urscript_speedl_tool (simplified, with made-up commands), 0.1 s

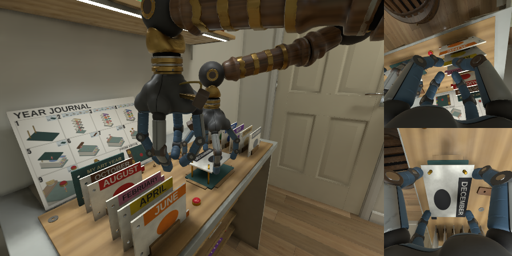R 65 289 577, 1 100 0, -12 1 99, 149, tips 0 -86 179, 83 0 179, 1 83 179, -83 -1 179. L -47 181 356, 0 100 0, -19 0 -98, 34, tips 0 27 179, 27 0 179, 0 -26 179, -27 0 179. Base. Camera 1168, 0 30 95, 100 1 0

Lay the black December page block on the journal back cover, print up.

right: speedl(in_tool([0.005, -0.005, 0.130, 0.00, 0.00, 0.00]), a=5)
right: rq_move(80)
right: set_thumb([0.000, 0.000, 0.000])
right: set_index([0.000, 0.000, 0.000])
right: set_middle([0.000, 0.000, 0.000])
right: set_ring([0.000, 0.000, 0.000])
left: speedl(in_tool([0.000, 0.000, 0.000, 0.00, 0.00, 0.00]), a=5)
left: rq_move(211)
left: set_thumb([0.000, 0.000, 0.000])
left: set_index([0.000, 0.000, 0.000])
left: set_middle([0.000, 0.000, 0.000])
left: set_ring([0.000, 0.000, 0.000])
set_base([0.000, 0.000, 0.00])
